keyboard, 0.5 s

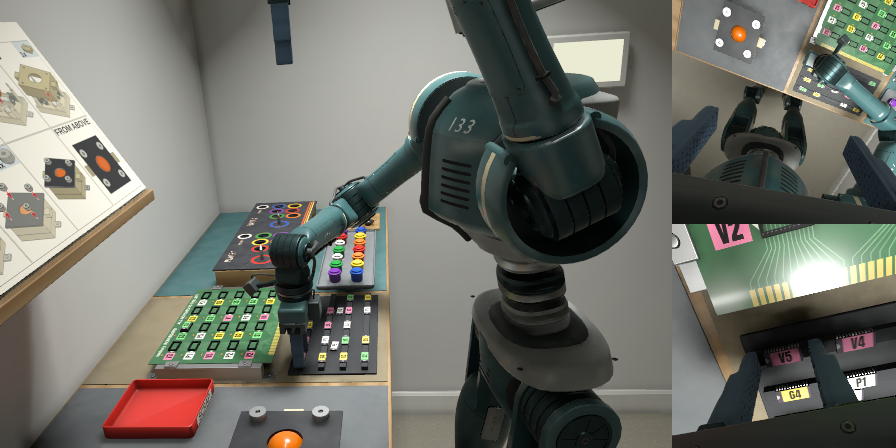R -106 593 942, 0 100 0, 8 0 100, 43. L -74 44 827, 0 100 0, -7 0 100, 110. Base. Camera 1482, -2 34 94, 100 7 0

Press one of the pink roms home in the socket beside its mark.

R> x28
